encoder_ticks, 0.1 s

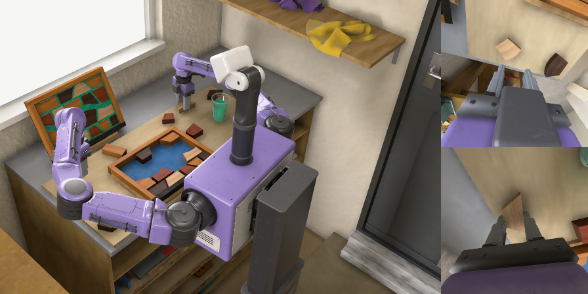R joints 94 37 54 33 -33 -90 -55, 638 -472 40, 0 0 -100, -96 29 0, 38. L joints 99 33 84 79 -47 -110 -9, 580 160 156, 0 0 -100, -100 0 0, 41. Torso joints 755. Base. Camera -550 1019 1457, 42 -63 -65, -81 -59 5
3116,2464,2667,2427,1669,1028,1423,38,3179,2424,2998,2950,1517,799,1949,41,755,0,0,2048

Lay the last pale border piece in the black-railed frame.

3125,2470,2665,2439,1666,1028,1429,36,3179,2424,2998,2950,1517,799,1949,41,755,0,0,2048
